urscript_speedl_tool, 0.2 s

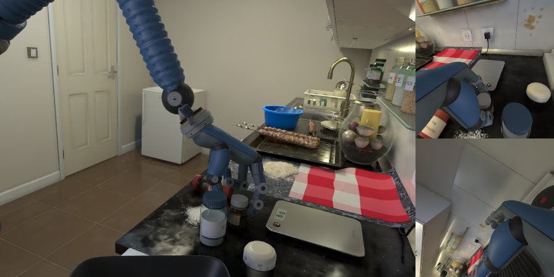R -132 186 203, 49 -7 87, 87 -2 -49, 154, tips 26 -17 196, 37 167 199, 7 168 200, -22 168 194. L 103 366 649, 9 93 -35, -97 0 -25, 39, tips 27 -42 197, 42 -107 199, 11 -108 199, -18 -65 100. Camera 401, 2 28 96, 100 -8 0

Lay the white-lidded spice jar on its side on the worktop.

speedl(in_tool([-0.001, 0.001, 0.002, 0.00, 0.00, 0.00]), a=5) # right
rq_move(0) # right
set_thumb([0.000, 0.000, 0.000]) # right
set_index([0.000, 0.000, 0.000]) # right
set_middle([0.000, 0.000, 0.000]) # right
set_ring([0.000, 0.000, 0.000]) # right
speedl(in_tool([0.010, 0.005, -0.041, 0.09, -0.05, 0.16]), a=5) # left
rq_move(215) # left
set_thumb([-0.003, -0.014, -0.002]) # left
set_index([0.000, 0.015, -0.002]) # left
set_middle([-0.004, 0.013, -0.002]) # left
set_ring([0.000, -0.003, -0.010]) # left
